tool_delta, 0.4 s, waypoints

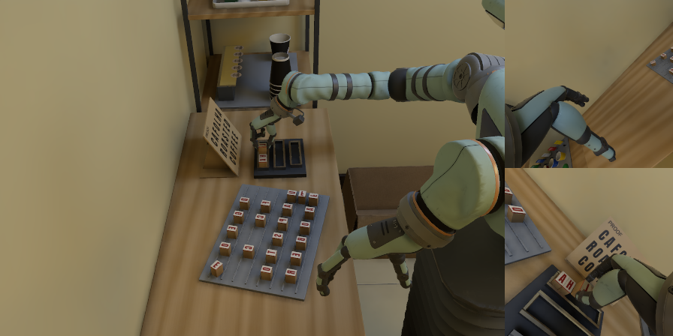R -20 838 1163, -3 100 -1, -100 -3 4, 8, tips 13 24 104, 13 53 105, 5 38 52. L 111 511 411, 0 100 0, 100 0 -3, 81, tips 13 10 103, 18 -89 104, 3 -89 105. Base. Camera 903, -4 62 79, 100 6 0

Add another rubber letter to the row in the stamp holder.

R503500520500500500492t504528488i505473486m500500501 L500500500500500500500 B500500500
